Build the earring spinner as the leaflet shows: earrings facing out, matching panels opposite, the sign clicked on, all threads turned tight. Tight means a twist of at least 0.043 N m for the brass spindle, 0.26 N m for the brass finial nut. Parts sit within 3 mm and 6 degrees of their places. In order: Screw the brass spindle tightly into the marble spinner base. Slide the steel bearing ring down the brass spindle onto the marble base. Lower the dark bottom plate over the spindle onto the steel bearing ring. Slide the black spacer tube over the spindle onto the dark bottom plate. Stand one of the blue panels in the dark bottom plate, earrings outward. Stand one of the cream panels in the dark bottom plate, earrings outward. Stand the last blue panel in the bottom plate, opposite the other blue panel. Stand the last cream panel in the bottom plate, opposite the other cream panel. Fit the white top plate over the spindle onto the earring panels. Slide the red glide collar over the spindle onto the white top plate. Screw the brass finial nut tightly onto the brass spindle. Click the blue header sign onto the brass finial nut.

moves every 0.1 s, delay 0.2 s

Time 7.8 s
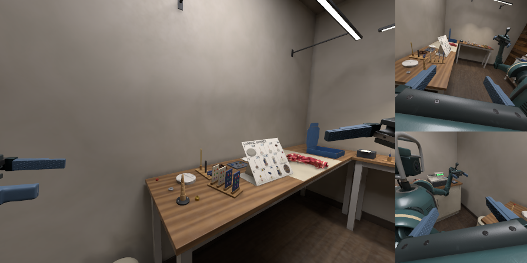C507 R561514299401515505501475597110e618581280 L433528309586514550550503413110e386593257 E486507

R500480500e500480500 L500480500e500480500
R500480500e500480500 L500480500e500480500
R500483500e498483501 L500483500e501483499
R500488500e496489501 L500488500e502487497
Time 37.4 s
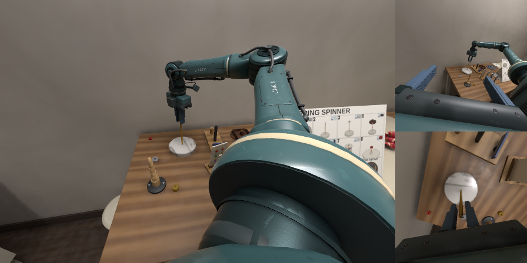C535 R478580383500600500578500437019e544518348 L395519245532514594595503467110e395582175 E445535

R500500500500446500500
R500500500500446500500
R500500500500445500500
R500500500500445500500e501506502
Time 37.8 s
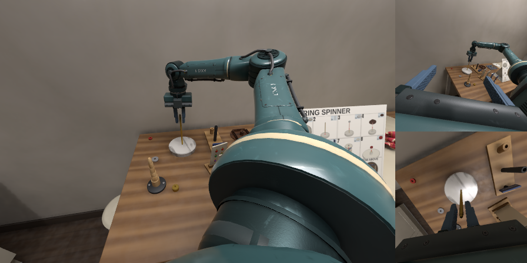C535 R478580383500600500599500514019e545519349 L395519245532514594595503467110e395582175 E445535

R500500500500446500500
R500500500500446500500
R500500500500446500500
R500500500500446500500e501505501
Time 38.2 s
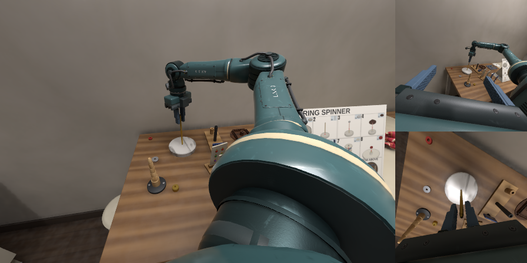C535 R478580383500600500557500582019e545521349 L395519245532514594595503467110e395582175 E445535

R500500500500446500500
R500500500500446500500
R500500500500446500500
R500500500500446500500e500506502
